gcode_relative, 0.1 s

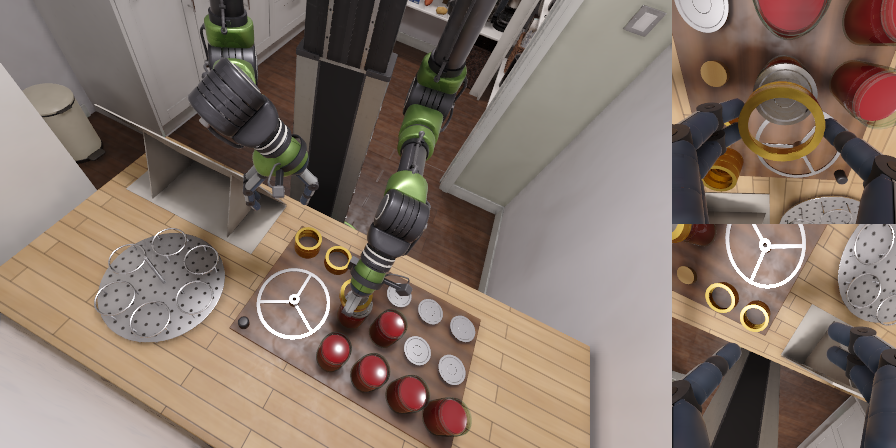R 345 -11 293, 0 0 -100, 39 -92 0, 76, tips 0 -47 146, 12 46 147, -12 46 147. L 424 195 144, 0 0 -100, 97 -23 0, 65, tips 0 41 145, 12 -42 147, -12 -42 147. Base. Camera 703 122 800, -56 -2 -83, -26 95 15

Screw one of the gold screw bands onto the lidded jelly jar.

T1 G91 G1 X0.0 Y0.0 Z0.0 A0.0 B0.0 C0.0 S76.6
T2 G91 G1 X0.8 Y3.6 Z-2.4 A0.0 B0.0 C1.5 S50.1
